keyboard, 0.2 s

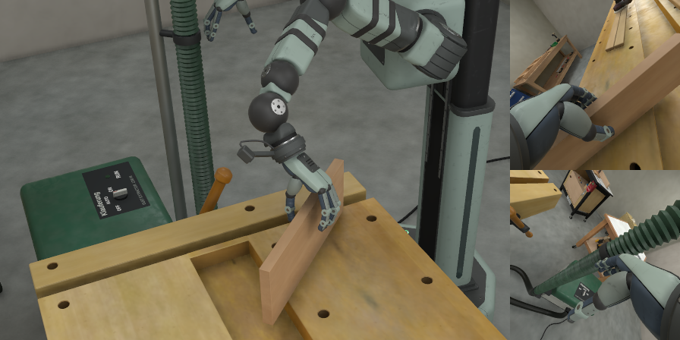R -92 714 1597, 0 100 0, -97 0 -24, 81, tips 13 -10 103, 18 89 104, 3 90 105, -11 90 102. L 45 842 1071, -11 97 -23, -89 1 46, 46, tips 12 -10 105, 18 -69 105, 3 -68 105, -10 -69 102. Camera 937, -3 56 83, 100 6 0

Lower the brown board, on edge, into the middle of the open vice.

L> d1 r1 w1 x1
